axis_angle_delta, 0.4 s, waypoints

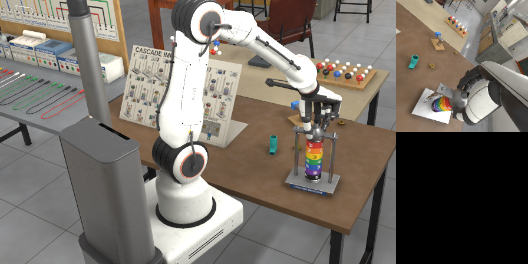R 598 -67 221, -3 -10 -99, 99 12 -4, 48, tips 22 31 176, 34 100 178, 9 100 178, -15 61 79, -31 59 72. Base. Camera -611 -814 1083, 58 63 -52, 71 -70 -7

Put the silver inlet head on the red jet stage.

position: 0.0 0.0 -0.7; rotation: -0.95 0.30 -0.08 0.4; gripper: 3.3; thumb: 0.2 1.9 -0.4; index: -0.1 -1.0 -0.2; middle: 0.0 -0.8 -0.2; ring: 0.0 0.0 0.0; little: 0.1 0.0 0.0
base: 0.0 0.0 0.0
